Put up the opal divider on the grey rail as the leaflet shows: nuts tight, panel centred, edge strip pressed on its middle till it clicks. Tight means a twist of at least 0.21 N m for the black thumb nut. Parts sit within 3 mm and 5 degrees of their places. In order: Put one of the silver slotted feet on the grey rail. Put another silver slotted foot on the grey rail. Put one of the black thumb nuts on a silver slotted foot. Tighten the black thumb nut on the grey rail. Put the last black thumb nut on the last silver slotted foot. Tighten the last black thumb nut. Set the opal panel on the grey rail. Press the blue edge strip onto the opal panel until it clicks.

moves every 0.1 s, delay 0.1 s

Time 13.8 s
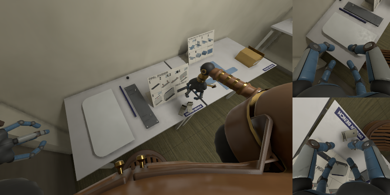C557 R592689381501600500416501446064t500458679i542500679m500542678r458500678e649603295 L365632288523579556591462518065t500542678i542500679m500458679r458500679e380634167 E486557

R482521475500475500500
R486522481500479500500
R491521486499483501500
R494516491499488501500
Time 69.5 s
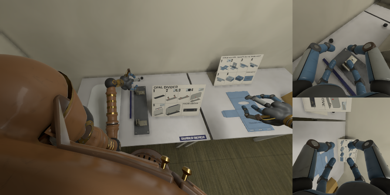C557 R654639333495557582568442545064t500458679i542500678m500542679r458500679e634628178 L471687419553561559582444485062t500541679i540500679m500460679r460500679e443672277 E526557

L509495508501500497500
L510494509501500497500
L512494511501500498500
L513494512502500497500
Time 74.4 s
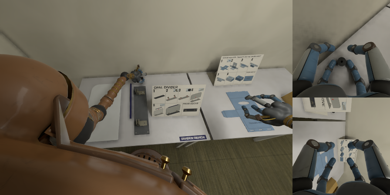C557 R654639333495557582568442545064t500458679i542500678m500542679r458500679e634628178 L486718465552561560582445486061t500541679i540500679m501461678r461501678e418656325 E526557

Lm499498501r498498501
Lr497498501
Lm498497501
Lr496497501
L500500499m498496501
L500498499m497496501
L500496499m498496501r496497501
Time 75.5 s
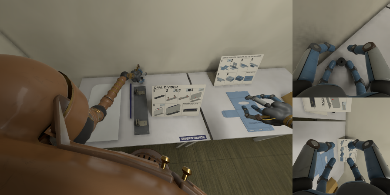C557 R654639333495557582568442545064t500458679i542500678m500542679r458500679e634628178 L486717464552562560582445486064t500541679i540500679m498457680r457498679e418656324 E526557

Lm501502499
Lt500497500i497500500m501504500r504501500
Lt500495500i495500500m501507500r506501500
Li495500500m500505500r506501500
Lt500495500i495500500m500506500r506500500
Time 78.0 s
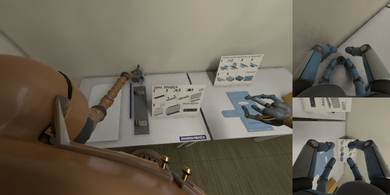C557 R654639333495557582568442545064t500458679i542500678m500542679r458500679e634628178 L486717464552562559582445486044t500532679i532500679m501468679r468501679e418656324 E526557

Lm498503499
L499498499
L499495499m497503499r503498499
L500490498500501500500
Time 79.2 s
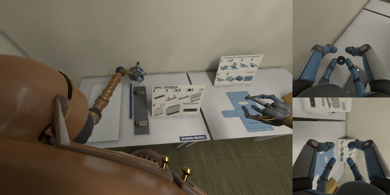C557 R654639333494557582568442545064t500458679i542500678m500542679r458500679e633628178 L487700450562564546578446468044t500532679i532500679m501468679r468501679e410656318 E526557

L503498454499519499500e493503488
L503503454499519499500e494503487
L502508456499518499500e496502489
L502511460499517498500r504497498e498502491
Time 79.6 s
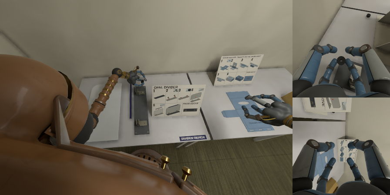C557 R654639333494557582568442545064t500458679i542500678m500542679r458500679e634628178 L489698429572564527567446449044t500532679i532500679m500468679r468500679e406658311 E526557

L502512467499515498500e499501495
L501512475499512499500m496505498r505497498e498500498
L500510483500508499500e498499501
L500507489500505499500e499499502
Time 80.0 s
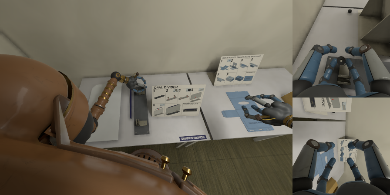C557 R654639333495557582568442545064t500458679i542500678m500542679r458500679e634628178 L490703415578562512554445436044t500532679i532500679m500468679r468500679e406660306 E526557

L499503494499503500500e499499503
Lr506497498
hold
hold
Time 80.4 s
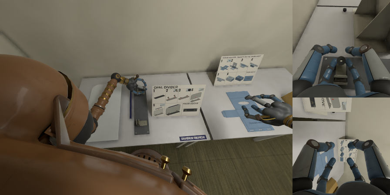C557 R654639333495557582568442545064t500458679i542500678m500542679r458500679e634628178 L490705412578562508550444434044t500532679i532500679m500468679r468500679e406660306 E526557

Lm496506498r506496498
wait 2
L499501499
L498503499
L497505499
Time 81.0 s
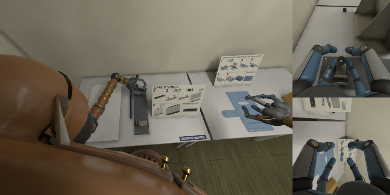C557 R654639333495557582568442545064t500458679i542500678m500542679r458500679e634628178 L490705412578562507550444434044t500532679i532500679m500468679r468500679e406660306 E526557

L497506499
L498507499r507496498
L498507499m496507498
L498506499
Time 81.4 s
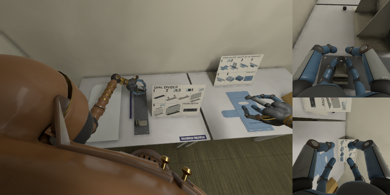C557 R654639333495557582568442545064t500458679i542500678m500542679r458500679e634628178 L489708412578562507550444434044t500532679i532500679m500468679r468500679e407660306 E526557

L499505500m496507497r507496497
L499505500
L499505499
L499505499
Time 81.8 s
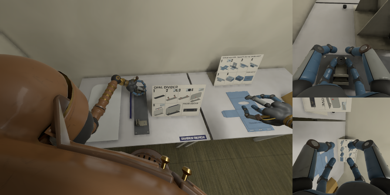C557 R654639333495557582568442545064t500458679i542500678m500542679r458500679e634628178 L489711412578562507550444434043t500532679i532500679m500469679r469501679e407660306 E526557

L499503499
hold
hold
hold
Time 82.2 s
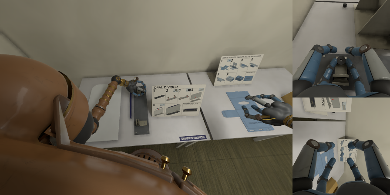C557 R654639333495557582568442545064t500458679i542500678m500542679r458500679e634628178 L489712412578562507550444434043t500532679i532500679m500469679r468500679e408661305 E526557

Lm495506497
Lr507495497
Lr507495496
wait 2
Lt500505500i505500500m495500498r502495497
Lt500510500i509500500m495494498r496495497
Lm495492498r494495498
Lm496492499r494496499
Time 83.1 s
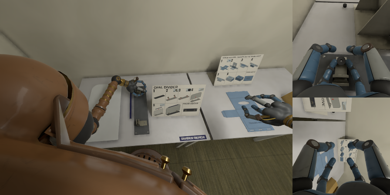C557 R654639333495557582568442545064t500458679i542500678m500542679r458500679e634628178 L489712412578562507550444434054t500539679i538500679m498465677r465499677e408661305 E526557

Lm499494500r495498500
Lm503497502r496502502
Lm504499502r498504502
hold
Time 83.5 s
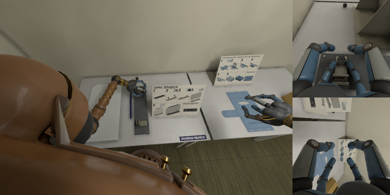C557 R654639333495557582568442545064t500458679i542500678m500542679r458500679e634628178 L489712412578562507550444434064t500541679i541500679m498458678r459498678e408660306 E526557

Lm502501501
hold
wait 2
L499494500
L499487499
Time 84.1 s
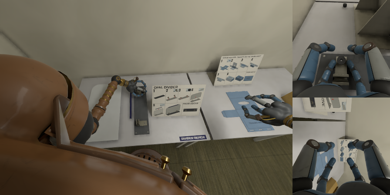C557 R654639333495557582568442545064t500458679i542500678m500542679r458500679e634628178 L489712412578562507550444434063t500541679i541500679m500459679r459500678e408660306 E526557

L499478499e493496502
L499471499e491495503
L498467500e492495504
L499468499e492495505
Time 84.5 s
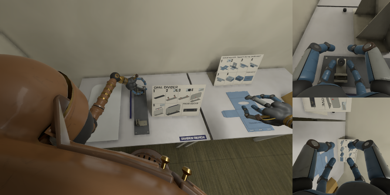C557 R654639333495557582568442545064t500458679i542500678m500542679r458500679e634628178 L488702412578562508551444434063t500541679i541500679m500459679r459500678e405660306 E526557

L500475499
L500485499
L499493499
L499497500
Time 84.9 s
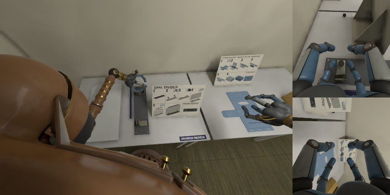C557 R655639333495557582568442545064t500458679i542500678m500542679r458500679e634628178 L489693412578562508551444434063t500541679i541500679m500459679r459500678e403658307 E526557

L499499500
hold
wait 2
Lt500503501i506500501m500496501r495500502
Lt500520505i530500505m500480505r474500506
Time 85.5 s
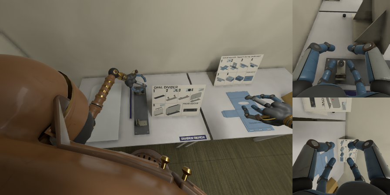C557 R654639333495557582568442545064t500458679i542500678m500542679r458500679e634628178 L488692412578562507550444434064t500542679i542500680m500458679r458500679e403658307 E526557

Lt500539505i563500501m500456505r442500503
Lt500554500i585500484m500445500r415500485
Lt500546495i564500480m500452494
hold
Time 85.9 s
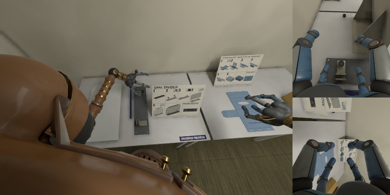C557 R654639333495557582568442545064t500458679i542500678m500542679r458500679e634628178 L489692412578562507550444434163t500592684i616500677m500409684r386500678e403658307 E526557

Lt500512496i516500489r484500489
Lt500504499i511500492r486500489
Li509500493r489500491
Li506500495
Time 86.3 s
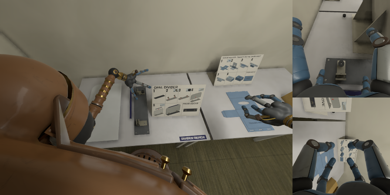C557 R654639333495557582568442545064t500458679i542500678m500542679r458500679e634628178 L488692412578562507550444434196t500610679i642500661m500391679r358500661e403658307 E526557

L499500499500500501500t500491500m500506500
L498500501501501503500t500487500m500511500
L497502503501501506500t500489500m500512500
L495503505501502510500t500492500m500511500
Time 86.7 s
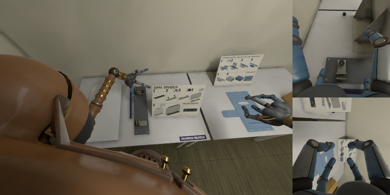C557 R654639333495557582568442545064t500458679i542500678m500542679r458500679e634628178 L488693412576564507552446433181t500600679i646500657m500399679r355500658e402657308 E526557

L494505507501503514500t500495500m500511500
L493507509501504517500t500495500m500511500
L492509510501504520500t500494500m500511500e489477534
L491509511501504521500t500493500m500511500e491474537
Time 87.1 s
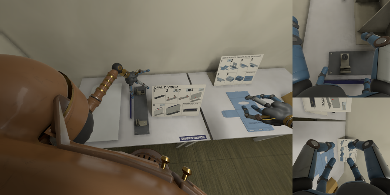C557 R655639333495557582568442545064t500458679i542500678m500542679r458500679e634628178 L485697417557582504560462429156t500591679i646500657m500415679r355500658e397649321 E526557

L491509512501505521500t500492500m500512500
L492509512501506522500t500492500m500512500
L492509511501505522500t500492500m500512500
L492508510500505521500t500492500m500512500
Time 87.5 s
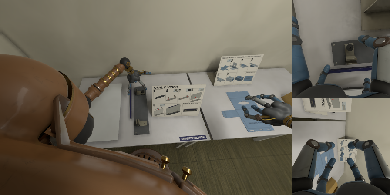C557 R654639333495557582568442545064t500458679i542500678m500542679r458500679e634628178 L481702422531595502563481425135t500582679i646500657m500427679r355500658e397641333 E526557

L493507510500505519500t500492500m500512500
L494506508500504515500t500492500m500512500e513481529
L495505505500503511500t500491500m500512500
L496502504500502508500t500489500m500512500
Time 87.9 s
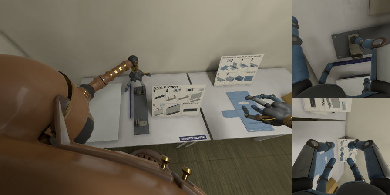C557 R654639332495557582568442545064t500458679i542500678m500542679r458500679e633628177 L477705426506600501561497421110t500571679i646500657m500442679r355500658e401632347 E526557

L498501501500501505500t500488500m500513500
Lt500487500m500513500
Lt500487500m500506500
Lt500486499m500505499
